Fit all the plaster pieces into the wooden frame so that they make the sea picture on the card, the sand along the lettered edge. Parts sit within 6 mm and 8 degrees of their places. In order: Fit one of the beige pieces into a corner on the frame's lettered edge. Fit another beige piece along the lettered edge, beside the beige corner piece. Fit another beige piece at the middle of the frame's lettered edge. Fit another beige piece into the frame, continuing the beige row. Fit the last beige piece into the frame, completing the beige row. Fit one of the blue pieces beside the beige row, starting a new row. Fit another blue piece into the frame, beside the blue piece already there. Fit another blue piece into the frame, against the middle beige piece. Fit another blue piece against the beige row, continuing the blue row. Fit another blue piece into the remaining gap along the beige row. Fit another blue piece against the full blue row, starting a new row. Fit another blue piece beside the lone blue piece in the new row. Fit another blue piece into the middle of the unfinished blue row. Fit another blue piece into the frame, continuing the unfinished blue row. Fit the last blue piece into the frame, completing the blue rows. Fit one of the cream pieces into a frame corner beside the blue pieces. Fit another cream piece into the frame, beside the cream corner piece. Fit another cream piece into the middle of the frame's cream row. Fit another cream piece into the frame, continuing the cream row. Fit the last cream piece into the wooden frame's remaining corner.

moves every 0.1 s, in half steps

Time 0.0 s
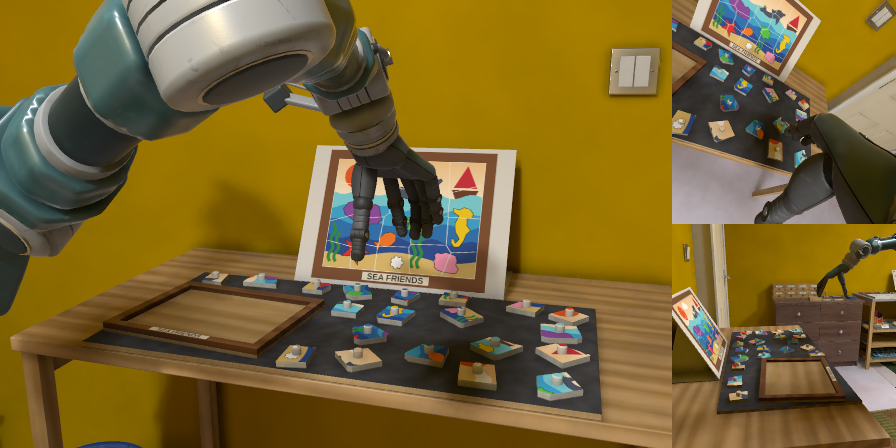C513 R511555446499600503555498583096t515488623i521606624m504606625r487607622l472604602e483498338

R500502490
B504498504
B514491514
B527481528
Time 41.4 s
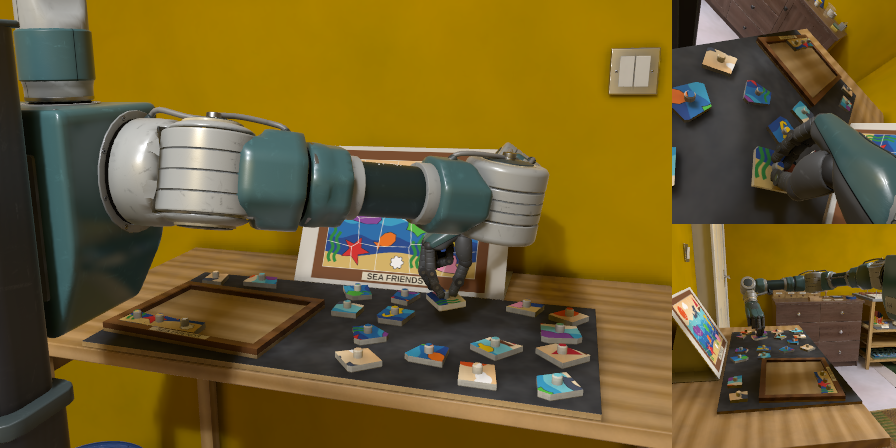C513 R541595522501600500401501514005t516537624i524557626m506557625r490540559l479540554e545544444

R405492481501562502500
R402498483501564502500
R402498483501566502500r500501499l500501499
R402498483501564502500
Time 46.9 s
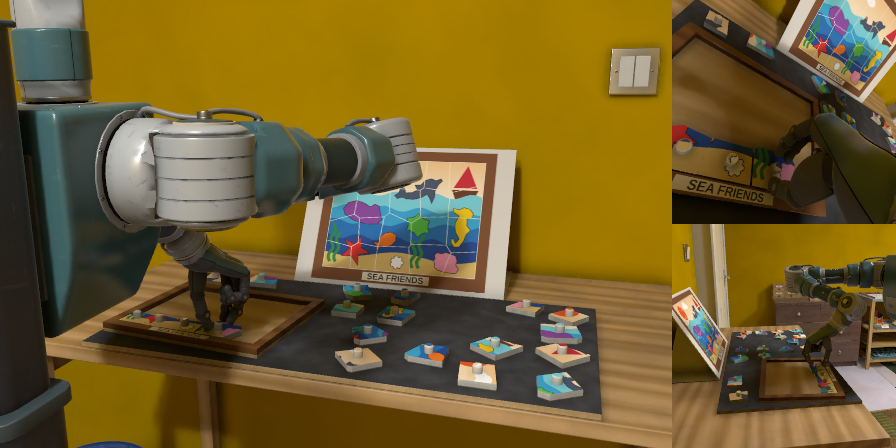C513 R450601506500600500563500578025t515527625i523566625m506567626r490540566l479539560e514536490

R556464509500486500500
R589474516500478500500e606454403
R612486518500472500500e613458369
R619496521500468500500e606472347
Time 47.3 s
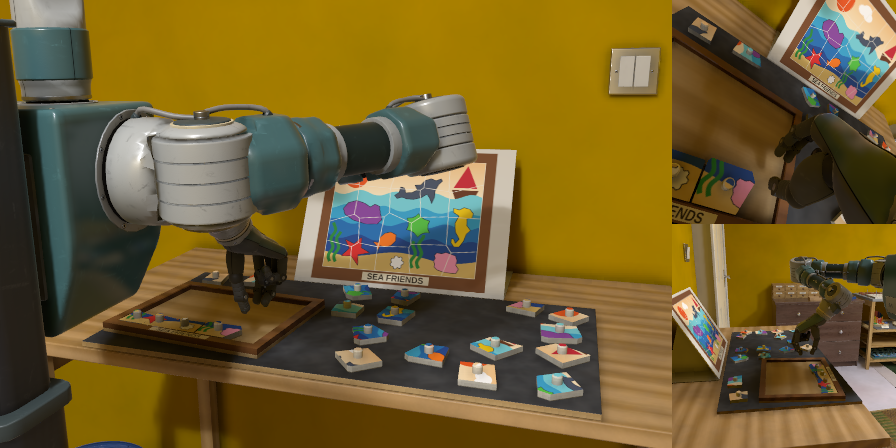C513 R467595510500600500550500586025t515527625i523566625m506567626r490540566l479539560e532527472

R621498524500468500500e590490337
R621498524502468499500e566494342
R623500522502468499500
R623500522500470500500
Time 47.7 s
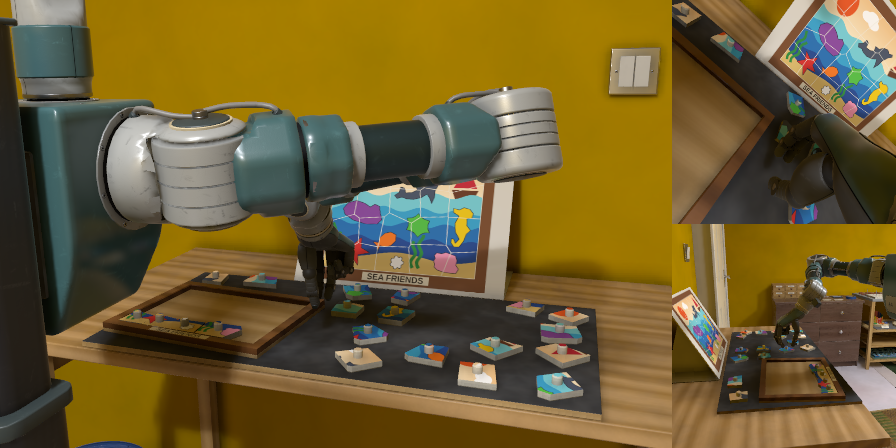C513 R493595514500600500529500596025t515527625i523566625m506567626r490540566l479539560e547525439

R624500524500470500500
R622498525502468499500
R623498523502468499500
R623498523500468500500
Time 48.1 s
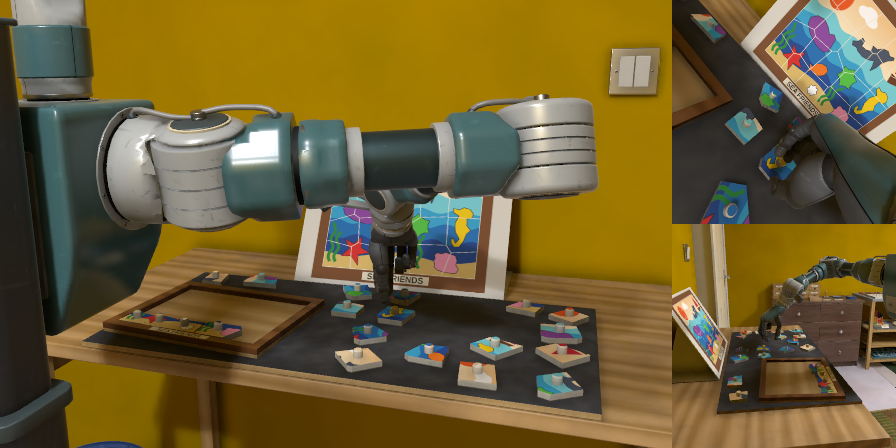C513 R520595520500600499507501600025t515527625i523566625m506567626r490540566l479539560e550527422

R623500523500468500500
R622500525502468499500
R621498524502468499500
R620498522502468499500
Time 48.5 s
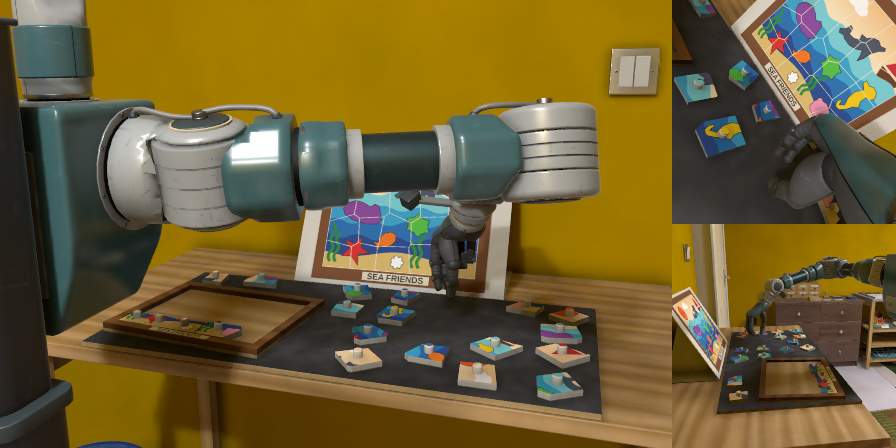C513 R546595525500600499484501599025t515527625i523566625m506567626r490540566l479539560e550528422

R620498522499468498500
R614500522499470498500e491514576
R600502520502472499500e487516587
R584506515502478499500
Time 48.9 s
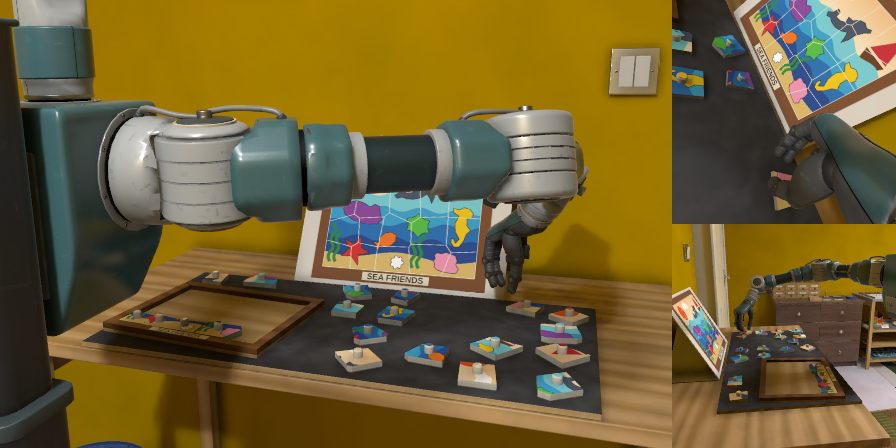C513 R571596530499600499463500593025t514527625i523566625m506567626r490540566l479539560e548530437

R559514510502484499500
R534516504502490499500
R513508500
R502500499499500498500
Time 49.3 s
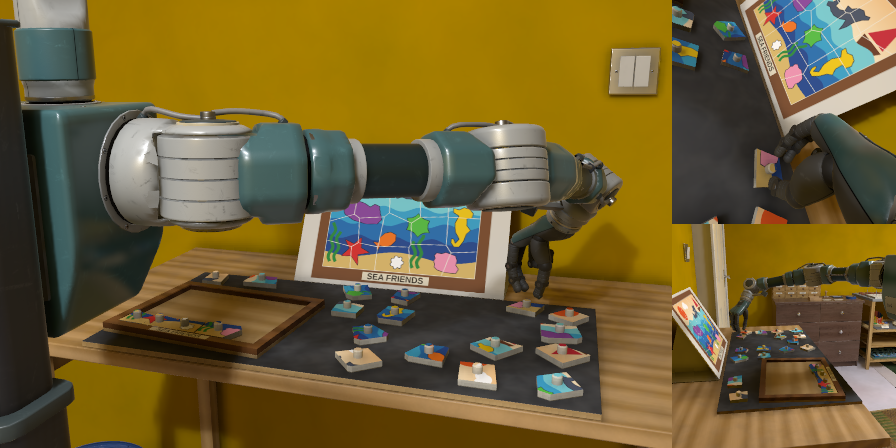C513 R580599531499600500455500589025t514527625i523566625m506567626r490540566l479539560e545535447

hold
hold
R493508498t501505500i501495500m500495500
R492520499t501506500
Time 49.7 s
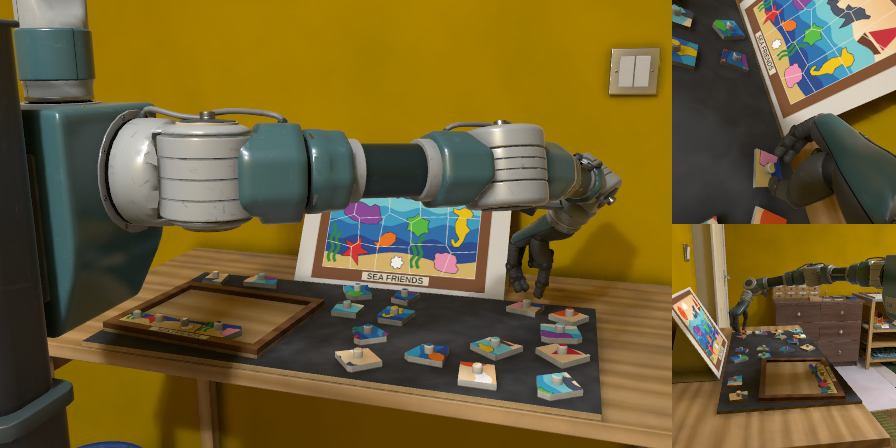C513 R580599531500600500455500589023t515528625i523566626m506566626r490540566l479539560e545535448

R493522498i500495500m500494500
R496516498t500505500i500494500m500494500
R496508498t500505500i500494500m500494500
Rt500505500i500494500m500494500
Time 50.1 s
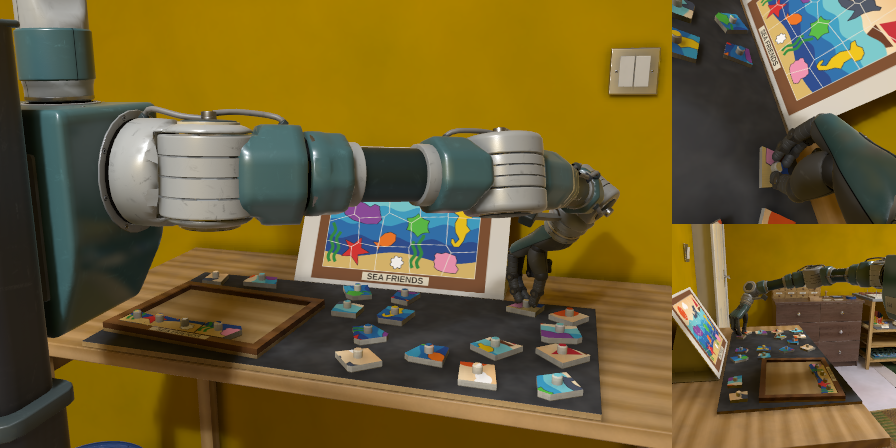C513 R579603531500600500455500589009t515534625i524558626m506558626r490540566l479539560e545537448

Rt500501500i500494500m500499500
Rt500505498i499498499m500498498
Rt501510496i499497498m500496497r500501498l500501498
Rt501512496i498497498m499495498r500500497l501500497
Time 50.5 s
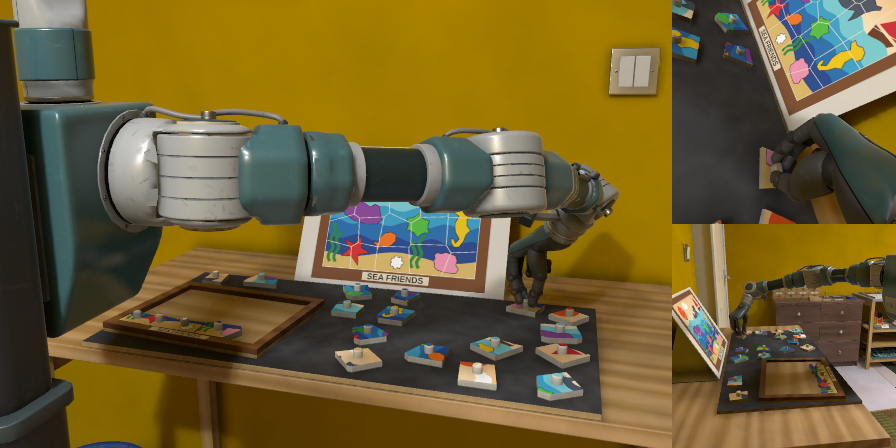C513 R579603531500600500455500589007t515535624i524556626m507557625r490540566l479539559e545537448

Rt501509497m499496498l501500497
Rr500500497l501500497
R496494498m500496498r500500497
R495488497i499495498l500500498
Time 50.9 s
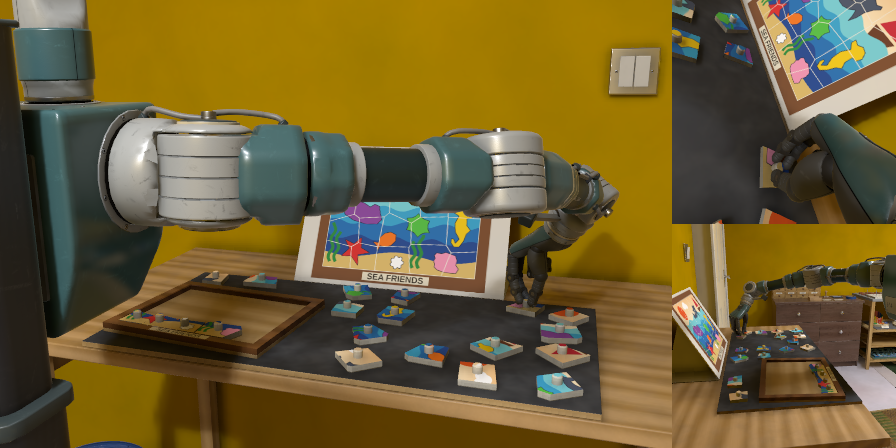C513 R579603531500600500455500589006t515536624i523557626m506557625r490540562l479539556e545537448

R488472494r500500497l500500498
R473456491502498499500l500500498
R441454483502496499500t501509497r500501497l500501498
R408464474500494500500l500501498
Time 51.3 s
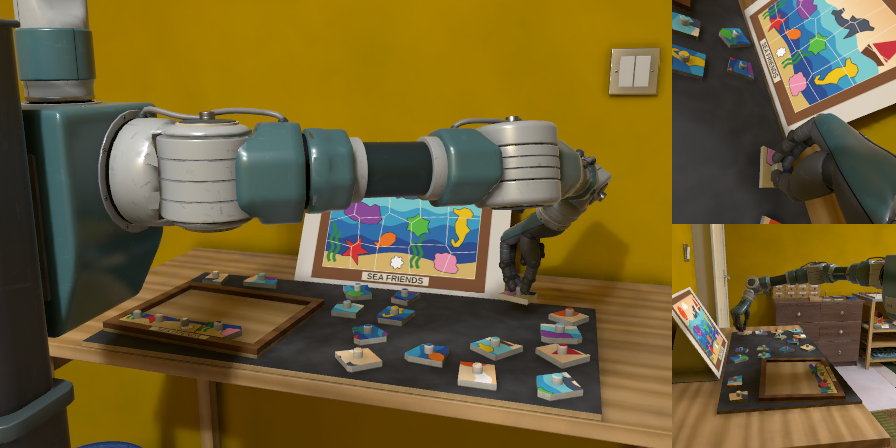C513 R573596530500600500454500589006t515536624i523557625m506557625r490540559l479540553e547533440

R387478467500494500500
R379492466500492500500t501510497i499495498m500495498r500501499l500501499
R374498467498492501500t501511497i499494498l500501499
R374500467500492503500r499501499
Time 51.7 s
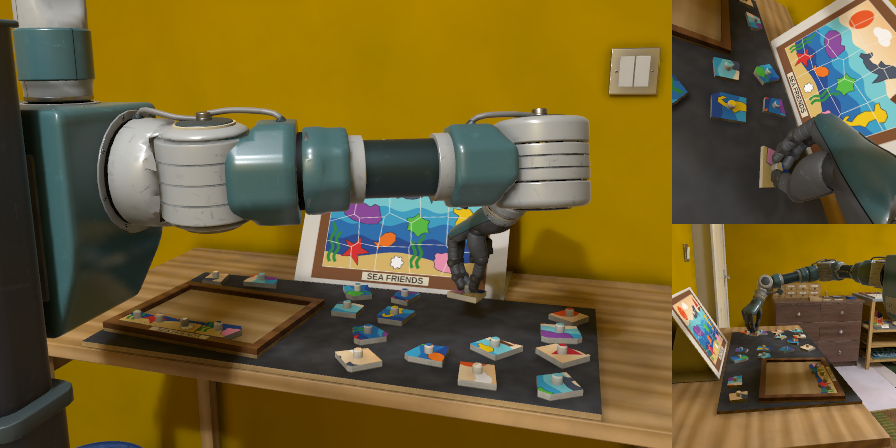C513 R549594523501600499450501586006t515536624i523557625m506557625r490541557l478541552e549530425

R375498464501492502500r499501499l500501499
R375498464501492502500
R376498466500492500500
R374498467498492501500
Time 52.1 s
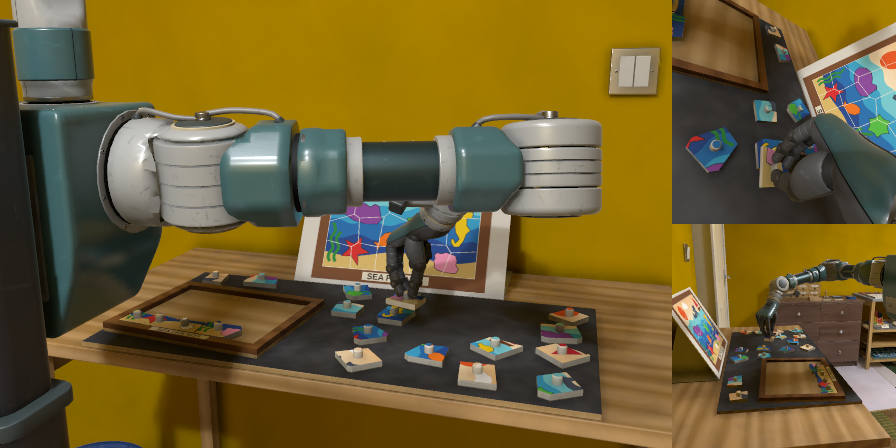C513 R526594517501600500445500584006t515536624i524557625m506557625r490542556l478542551e550531418

R376498466500492503500
R375498464501492502500
R375498464500492500500
R375498464498492501500
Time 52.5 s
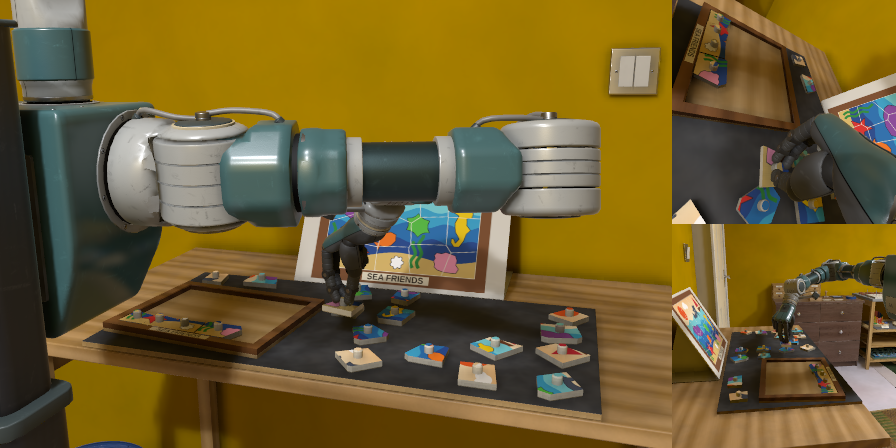C513 R497594509501600500440500580006t515536624i524557625m506557625r490542556l478542551e550531420

R376500466498494501500
R379502466501494502500
R388504469501492502500
R404510472
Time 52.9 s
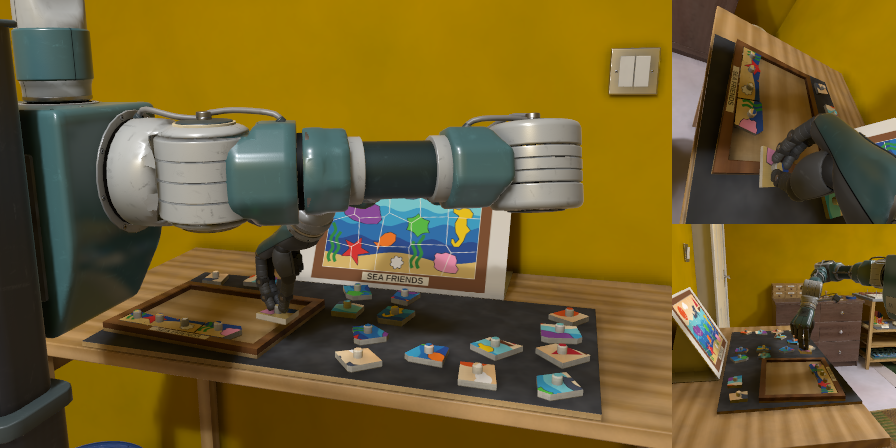C513 R472594502501600500436500577006t515536624i524556625m506557625r490542556l478542551e549532432

R431518481498496501500
R457522488
R479516493
hold
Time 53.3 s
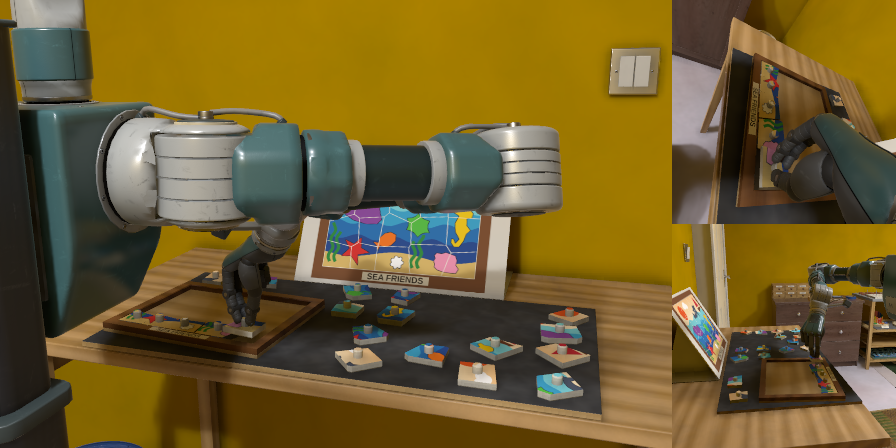C513 R462598499500600499435501576006t515536624i524557625m506557625r490542556l478542551e547535440

hold
hold
R500502500
R500504500502502499500
R498508501
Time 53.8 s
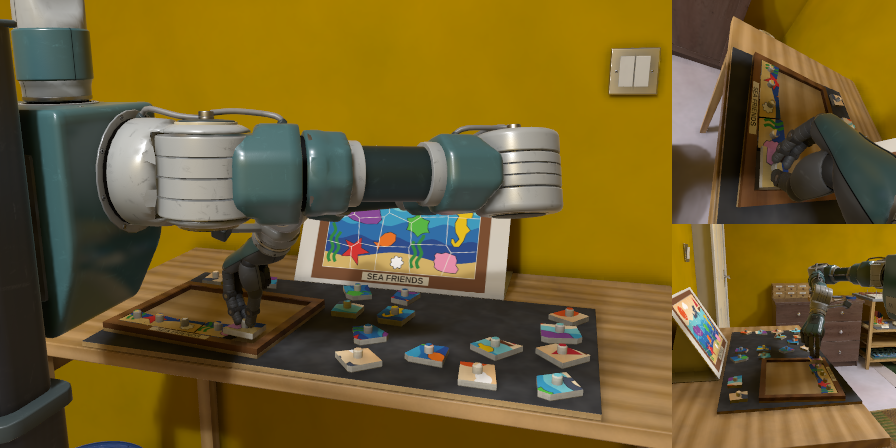C513 R462599499500600500435500576006t515536624i524556625m506557625r490542556l478542551e547536440

R497510500
R497512500
R498514497
R496514495
